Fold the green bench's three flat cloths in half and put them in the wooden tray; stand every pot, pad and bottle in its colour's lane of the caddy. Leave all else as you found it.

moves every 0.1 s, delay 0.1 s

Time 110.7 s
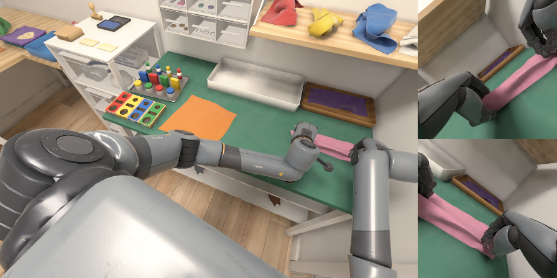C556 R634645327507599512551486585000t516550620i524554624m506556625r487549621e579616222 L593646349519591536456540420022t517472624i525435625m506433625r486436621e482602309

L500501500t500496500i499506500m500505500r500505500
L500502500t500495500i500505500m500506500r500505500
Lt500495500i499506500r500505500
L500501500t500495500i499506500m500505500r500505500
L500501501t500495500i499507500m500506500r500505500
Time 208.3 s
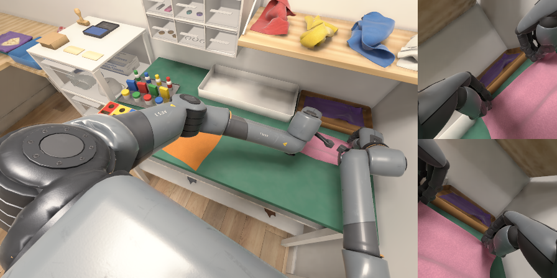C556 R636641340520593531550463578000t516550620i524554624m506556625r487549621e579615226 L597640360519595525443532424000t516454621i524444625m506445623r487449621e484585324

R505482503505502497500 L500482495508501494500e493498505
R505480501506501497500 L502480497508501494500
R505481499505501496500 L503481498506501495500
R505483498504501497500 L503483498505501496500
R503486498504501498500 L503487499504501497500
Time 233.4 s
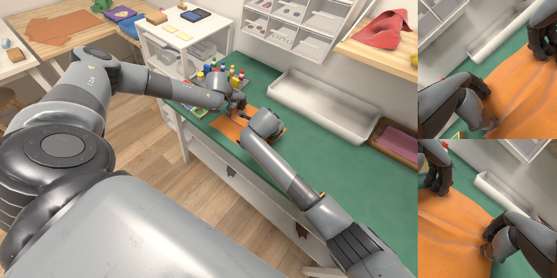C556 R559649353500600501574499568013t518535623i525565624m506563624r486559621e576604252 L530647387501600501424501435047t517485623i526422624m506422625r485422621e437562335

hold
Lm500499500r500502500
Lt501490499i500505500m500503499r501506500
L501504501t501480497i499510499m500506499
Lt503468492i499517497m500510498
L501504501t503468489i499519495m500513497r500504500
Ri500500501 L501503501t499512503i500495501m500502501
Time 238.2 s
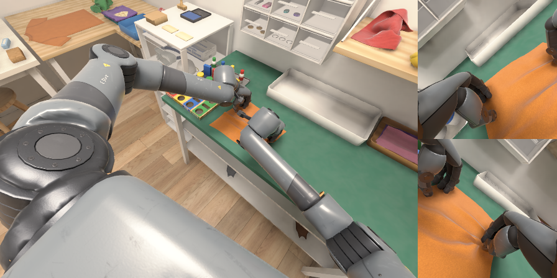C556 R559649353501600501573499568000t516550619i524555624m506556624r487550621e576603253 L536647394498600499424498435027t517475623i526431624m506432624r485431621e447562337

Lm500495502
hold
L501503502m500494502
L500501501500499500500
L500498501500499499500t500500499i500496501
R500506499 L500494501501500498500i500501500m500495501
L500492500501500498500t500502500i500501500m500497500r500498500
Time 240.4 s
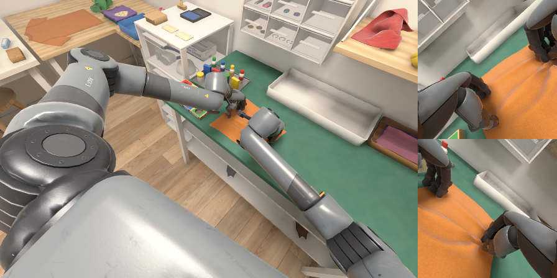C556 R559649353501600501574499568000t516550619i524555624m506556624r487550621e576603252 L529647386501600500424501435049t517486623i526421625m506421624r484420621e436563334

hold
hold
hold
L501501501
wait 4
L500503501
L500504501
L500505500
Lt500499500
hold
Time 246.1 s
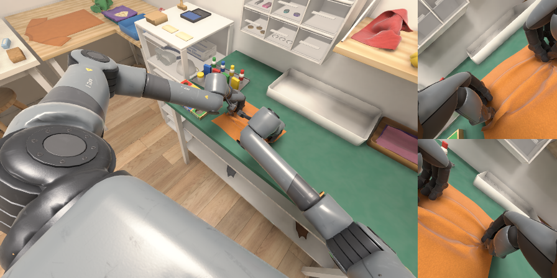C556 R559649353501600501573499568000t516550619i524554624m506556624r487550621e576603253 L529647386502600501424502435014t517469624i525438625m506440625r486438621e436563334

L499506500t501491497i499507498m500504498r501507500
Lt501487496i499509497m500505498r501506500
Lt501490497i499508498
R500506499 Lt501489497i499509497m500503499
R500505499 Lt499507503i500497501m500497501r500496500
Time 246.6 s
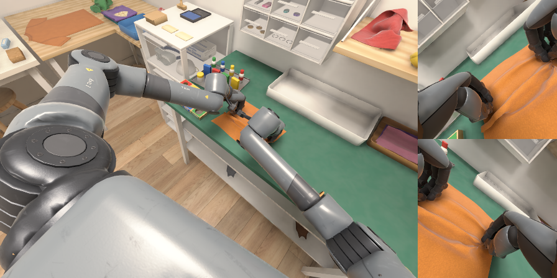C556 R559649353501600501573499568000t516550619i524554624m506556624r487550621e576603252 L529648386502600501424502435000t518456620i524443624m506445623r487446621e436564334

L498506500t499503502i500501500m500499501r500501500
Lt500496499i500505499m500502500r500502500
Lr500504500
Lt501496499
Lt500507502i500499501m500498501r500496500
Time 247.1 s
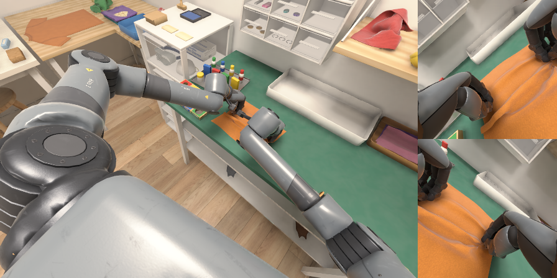C556 R559649353501600501573499568000t516550619i524554624m506556624r487550621e576603252 L529648386502600501424502435000t517456621i524444624m506446623r487447621e436564334

L500501501500500500500
Lt499506502i500498501
hold
Li500498501
hold
Lt499504501i500497501m500498501r500498500
L500501501t499505501i500496501
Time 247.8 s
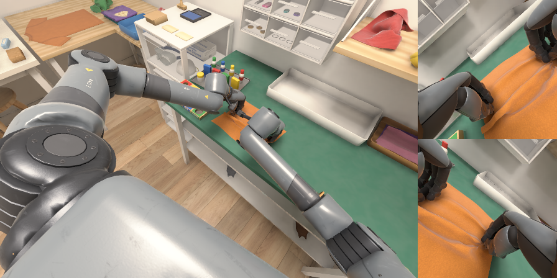C556 R559649353501600501574499568000t516550619i524554624m506556624r487550621e576603252 L529647386502600501424502435002t517462623i524444625m506443624r486442621e436564334

L500500501i500496500r500499500
L501499501t500506501i501494500m500497500r500498500
L502497502500500501500t500504500i500498500m500499500r500500499
L502494502i500498500m500497500r500497500
L501493502t500499500i500501500m500499500r500499500
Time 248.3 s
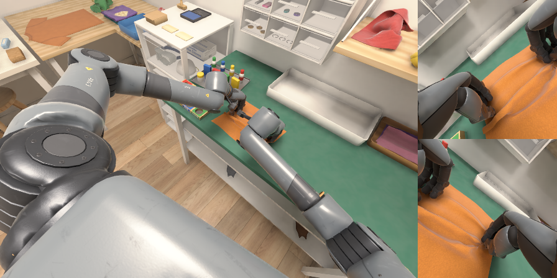C556 R559649353501600501574499568000t516550619i524554624m506556624r487550621e576603252 L530646387501600501424501435013t517469624i525438625m506440625r486440621e436562334

L501493501t500501500i500498500m500496500r500496500
L501493501t500500499i500500499m500499500r500499500
L501494501t500503500i500497500m500496500r500496500
L501494501t500501500i500499500m500499500r500499500
L500494500t500505500i500495500m500495500r500495500
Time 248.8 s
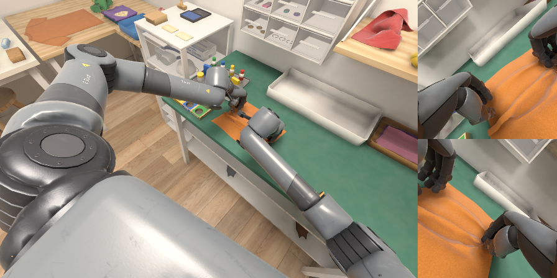C556 R559649353501600501574499568000t516550619i524554624m506556624r487550621e576603252 L530642387501600501424501435017t517470624i525436625m506436625r486436621e436560334

L500495500t500501500i500499500m500499500r500499500
L499497499t500506500i501494500m500494500r499494500
L497498497t500501500i500499500m500499500r500499500
L495499496t500506500i501494500m500494500r499494500
L495499496t500501500i500499500m500500499r500499500
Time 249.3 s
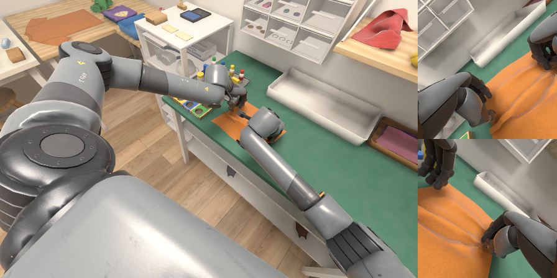C556 R559649353501600501574499568000t516550619i524554624m506556624r487550621e576603252 L529640386501600501424501435027t516475624i525431625m506431625r485431621e434559334

L497501496t500506500i501495500m500495500r500495500
L498504497t500501500i500499500m500499500r500500499
L498505499t500506500i501495500m500494500r500495500
L499504500t500510500i501490500m500490500r499490500
Lt500515500i501486500m500485500r499486500
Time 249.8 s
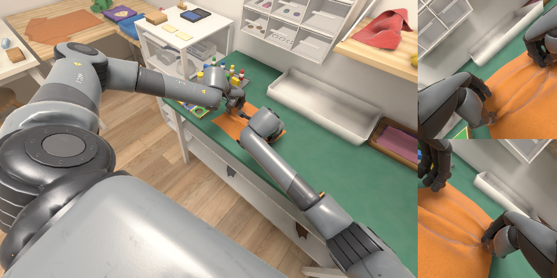C556 R559649353501600501574499568000t516550619i524554624m506556624r487550621e576603252 L527641384501600501424501435042t516482624i526424625m506424625r485424621e432559333

L500501500m500489500r499489500
hold
hold
L500503500
L500506500
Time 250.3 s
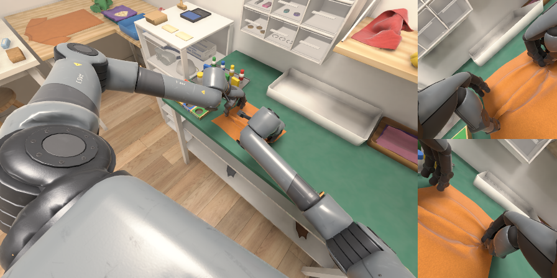C556 R559649353501600501574499568000t516550619i524554624m506556624r487550621e576603252 L527641384501600501424501435064t516493624i527414625m506413625r484413621e432560333

L501509500
L501511500
L500510500
L500508501
hold
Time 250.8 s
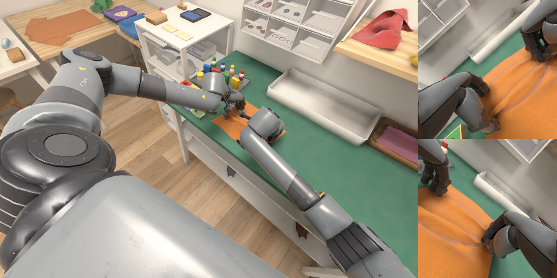C556 R559649353501600501574499568000t516550619i524554624m506556624r487550621e576603252 L527646384501600501424501435064t516494624i527414625m506413625r484413621e433563333

hold
L500500500
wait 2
L500502500
L500504500
L501505501
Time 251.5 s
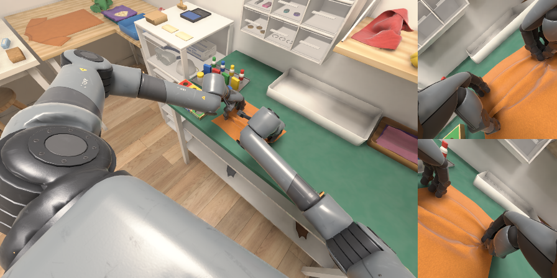C556 R559649353501600501574499568000t516550619i524554624m506556624r487550621e576603252 L527647384501600501424501435064t516494624i527414625m506413625r484413621e433563333

L501504501
L500505500
Lt501499500
hold
R500506500 L500506500t501498500m500498500
hold
L500505500499500500500
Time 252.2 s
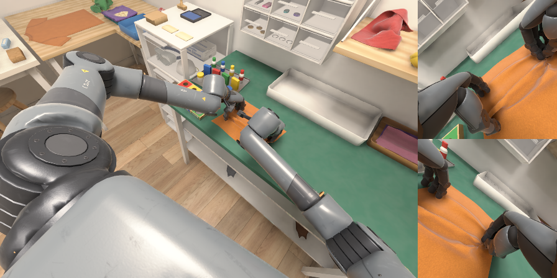C556 R559649353501600501574499568000t516550619i524554624m506556624r487550621e576603253 L527647385501600501424502435064t516495623i527414625m506414624r484413621e434564333

R500505500
Lt501498500m500498501
L500505500t501496500i500502500m500501501r500502500
L499505500t501491500i500504500m500502500r501506500
L498506499t501481499i499510500m500505500
L498506498t502468496i499516499m500510499r500505500
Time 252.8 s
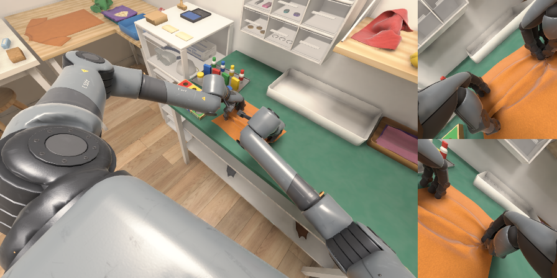C556 R559649353501600501574499568000t516550619i524554624m506556624r487550621e576603253 L527647384501600501424502435060t516492623i527418625m506414624r484418621e433564333

L498505499t503461492i499519497m500513498r500504500
L498506499t503468492i499518496m500513498r501507500
R500506499 L497505499t501486495i499513497m500510499r501509500
L496504498t500503502i500504500m500503501r500505500
R501505499 Lt499517506i501494502m500499501
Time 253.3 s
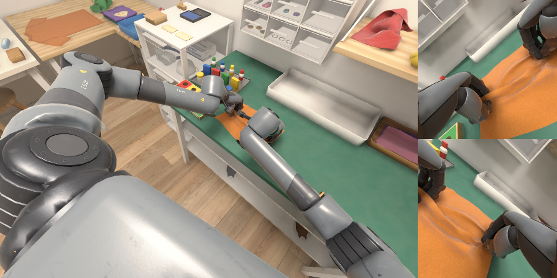C556 R559649353501600501573499568000t516550619i524554624m506556624r487550621e576604252 L526648383502600501424502435005t519455617i525438622m506429623r485428621e432564333

L497504498t498526507i501487503m500495502r500497500
L496504498t498518504i501492502m500499502r500500499
Lt499512502i501492502m500499502r500499500
L497506499i500497501m500503501r500503500
L496506498t499505501
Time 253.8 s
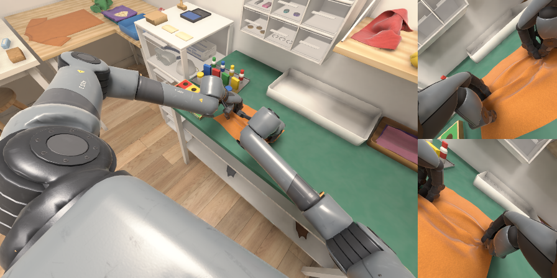C556 R559649353501600501573499568000t516550619i524554624m506556624r487550621e576604252 L526647383502600501424502435034t517477623i526427625m506426625r485427621e431564332

Lt499504501m500504500r500502500
Lt500501501i500502500m500503500r500502500
Lt500495499i500504499m500503499r500505500
R500506500 Lt501490498i499507498m500504498
L497507499499500501500
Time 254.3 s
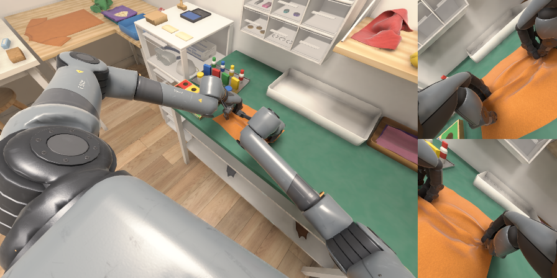C556 R559649353501600501573499568000t516550619i524554624m506556624r487550621e576604253 L525647382501600501424502435031t517476623i526431624m506427625r486433621e431563332

Lt500493499i500503500
Lm500501500r500501500
Lt500497500i500499501
L500505501500500501500t500498500i500499500m500500501r500501500
L501505502496500505500t500499500i500498500r500499500
L501504502493500508500t500502500i500496500m500499500r500496500
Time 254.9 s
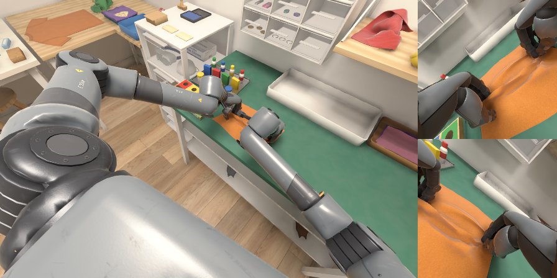C556 R559649353501600501574499568000t516550619i524554624m506556624r487550621e576603253 L525647382500600500424500435025t517473623i525434624m506430624r486434621e433562333

L501504501495500506500t500505501i501494501m500498501r499494500
hold
R500505499 Li501493502m500497502
Li501492502
Li501492502m500497502
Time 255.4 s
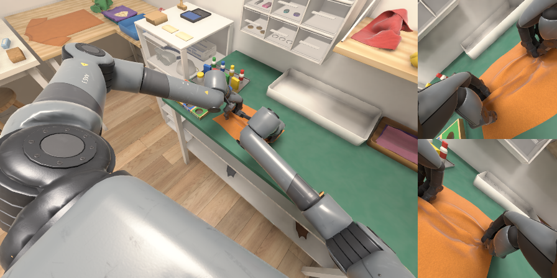C556 R559649353501600501574499568000t516550619i524554624m506557624r487550621e576604253 L525647382494600495424492435030t517478624i525433624m506430624r485428621e435560335

R500506500 Li501491502m500496502
Li501490502
Li501490501m500496501
L500505501t500499500i501491501m500497501r500501500
L501505502
L502504502t500498500i500495501m500498501r500502500
L503504503i500498501m500500501
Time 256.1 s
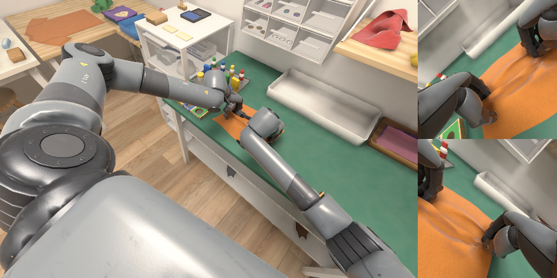C556 R559649353501600501574499568000t516550619i524554624m506557624r487550621e576604253 L525647383494600494424492435031t517477624i526430624m506430624r485429621e435560335

L503504503t500498500i500500501m500502501r500502500
L503504503t500495499i500501500m500501500r501506500
L503504503t500499499i500499500r500502500
L503504503t500499500m500500501
L503503503t500499500i500498501m500500501r500499500
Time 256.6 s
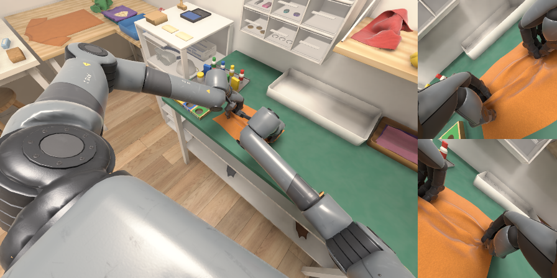C556 R559649353501600501574499568000t516550619i524554624m506556624r487550621e576603253 L526647383494600494424491435022t517473623i525436624m506434624r486434621e437560335

L503503503t500496500i500499501r500505500
L503504503t500499500i500498501r500501500
hold
Li500495501
Li501494502m500496501
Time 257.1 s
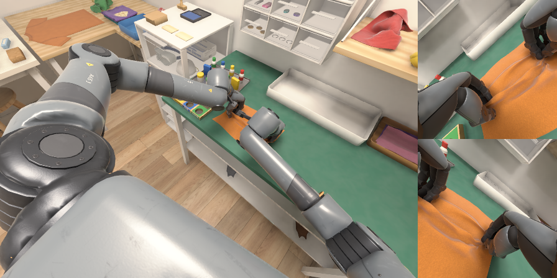C556 R559649353501600501574499568000t516550619i524554624m506556624r487550621e576604253 L527647384493600494424491435018t517472623i525438623m506437623r486434621e438561335

Li501493502m500495502
Lt500498500i500496502m500498501r500502500
Lt500496500i500498501m500500501r501506500
L501503502t500498500i500499501r500502500
Lt500496499i500500501r500504500
Lt501488497i500505499m500502500r500504500
R500505499 Lt502481494i499508497m500504499
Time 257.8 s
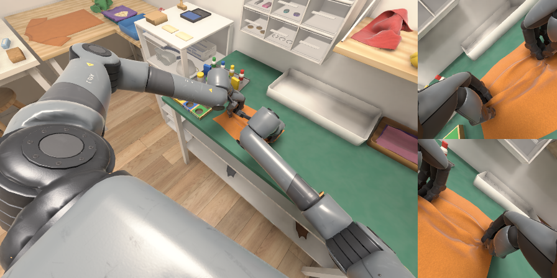C556 R559649353501600501574499568000t516550619i524554624m506556624r487550621e576603253 L527647384494600494424491435013t517468623i525440624m506437624r486439621e438561335

L500503501t502482493i499509496m500505498r500503500
L500503501t501487495i499508497m500505498r500502500
Lt501490496i499507498m500503499r500502500
Lt501491497
Lt502489496i499509498m500502500r500502500
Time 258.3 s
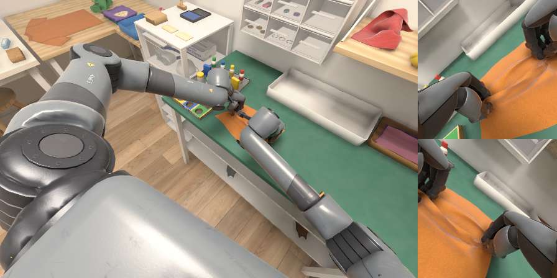C556 R559649353501600501574499568000t516550619i524554624m506556624r487550621e576604252 L528647385494600494424491435000t517458621i524444623m506443623r487444621e438561335

L501503501t502487495i499510497m500503500
Lt503483493i499512496m500505499r500502500
L501503501t504479491i499513495m500506498r500502500
Lt504476488i499515493m500506497
L501503502t505473486i499517492m500507497r500502500
R500506500 Li499518492m500508497
Lt506473486
L501502501
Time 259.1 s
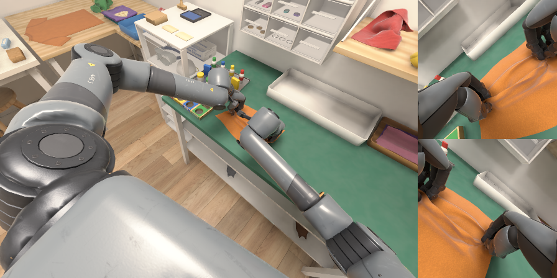C556 R559649353501600501574499568000t516550619i524554624m506556624r487550621e576604253 L528647385493600494424491435000t515457621i524445624m506444624r487447621e439561336

R500505500 Lt506472486i498519492m500509496r500501500
hold
Lt506472485r500501500
Lt507471485i498520491m500510496r500501500
L501502501r500501500
R500501499 L500498501501500499500r500501500
R500496499500500500500 L499493500502500498500t507470484m500511495r500502500
R500488499501499499500 L499486499503500496500i498521490
R499480498502499498500m500488494 L498479497505499495500
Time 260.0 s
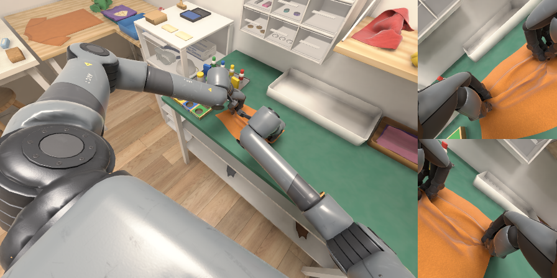C556 R559646352501600501573498568000t515550619i524554624m506556625r487550621e576603251 L528644384496600497424495435000t515457621i524445625m506444624r487450621e435560334

R499476498503499497500 L498475496505499494500
R500474498503499497500 L498474497505499494500
R501472498503499497500 L498472498505499495500
R501470498503499497500e508494503 L499470497504499495500
R502468498503499496500 L499469496504498495500
